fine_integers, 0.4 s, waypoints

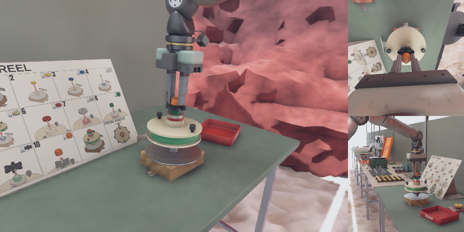R 620 15 188, 0 0 -100, -100 -7 0, 24. Camera 243 425 333, 64 -69 -32, -72 -69 6
62042,1460,18790,-22995,21367,-32,2365

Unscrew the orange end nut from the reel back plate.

62037,1457,18794,-29896,9603,-25,51
